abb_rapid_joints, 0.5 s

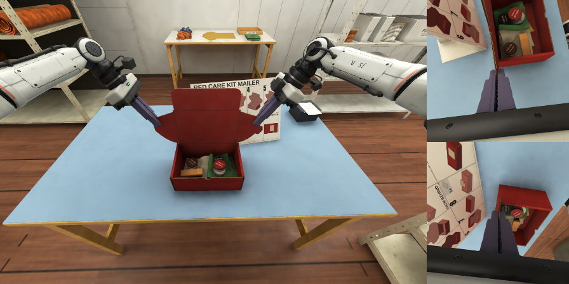R joints 93 31 -93 55 -61 80 -70, 608 -163 208, 0 47 -88, -100 -1 0, 2. L joints 90 36 -86 55 114 -83 -71, 603 207 208, 1 -47 -88, -100 -1 0, 2. Torso joints 398. Base. Head 0 46. Camera 151 0 568, 70 0 -72, 0 -100 0
T_ROB_R: MoveAbsJ [93.1,31.1,-93.4,54.5,-60.9,79.6,-69.5], vmax, fine, tool0;
T_ROB_R: g_MoveTo 2.1;
T_ROB_L: MoveAbsJ [89.8,36.0,-86.1,55.4,113.9,-83.5,-70.6], vmax, fine, tool0;
T_ROB_L: g_MoveTo 2.1;
Set_torso [397.5];
Set_base [0.0,0.0,0.0];
Set_head [-0.1,45.7];

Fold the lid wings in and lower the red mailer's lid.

T_ROB_R: MoveAbsJ [94.5,35.5,-95.4,63.4,-61.6,74.3,-60.2], vmax, fine, tool0;
T_ROB_R: g_MoveTo 3.4;
T_ROB_L: MoveAbsJ [89.8,40.5,-86.3,64.3,112.4,-79.1,-61.0], vmax, fine, tool0;
T_ROB_L: g_MoveTo 3.4;
Set_torso [396.6];
